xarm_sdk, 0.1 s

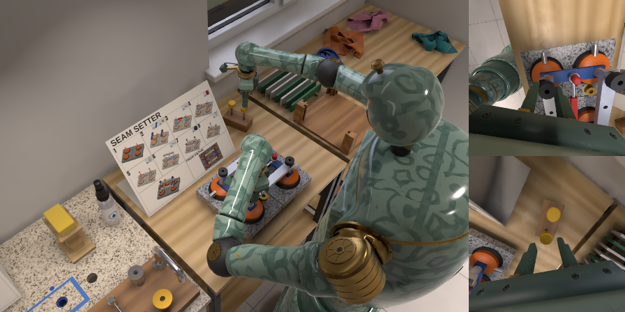R 601 -376 144, 1 0 -100, 50 -87 0, 41. L 374 0 148, 0 0 -100, 81 -59 0, 31. Base. Camera 114 613 1123, 30 -57 -77, -87 -49 2
right.set_servo_cartesian([600.6, -375.7, 144.2, 179.7, -0.5, 29.8])
right.set_gripper_position(315)
left.set_servo_cartesian([374.2, -0.2, 148.2, -179.9, 0.1, 54.0])
left.set_gripper_position(237)
base.move(0.0, 0.0, 0.0)

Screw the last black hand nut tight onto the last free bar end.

right.set_servo_cartesian([600.9, -375.7, 144.0, 179.8, -0.5, 29.8])
left.set_servo_cartesian([375.5, 0.0, 147.8, -180.1, -0.2, 53.8])
left.set_gripper_position(314)
